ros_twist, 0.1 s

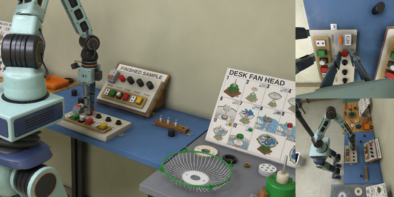R 413 59 55, 0 0 -100, 97 26 0, 30. Base. Camera -805 -987 704, 79 50 -35, 54 -84 5

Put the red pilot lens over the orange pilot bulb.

twist: {linear: {x: 0.000, y: 0.000, z: 0.000}, angular: {x: 0.00, y: 0.00, z: 0.00}}
gripper: {position: 0.034}
cmd_vel: {linear: {x: 0.000, y: 0.000}, angular: {z: 0.00}}
